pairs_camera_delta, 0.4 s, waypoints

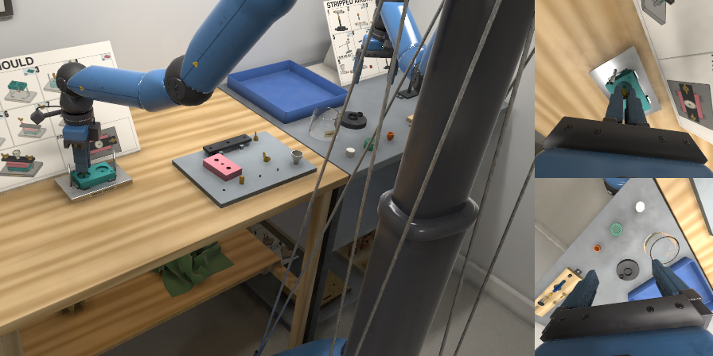R 305 -285 1626, -10 82 56, -98 1 -19, 94. L -443 -32 1360, -10 82 56, -1 -56 83, 11. Base. Camera 844, 10 -82 -56

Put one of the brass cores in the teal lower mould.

R: position x=+0 y=+0 z=+0 | L: position x=-1 y=+8 z=+5 grip=-11 | base forward=+0 left=+0 turn_left=+0.0
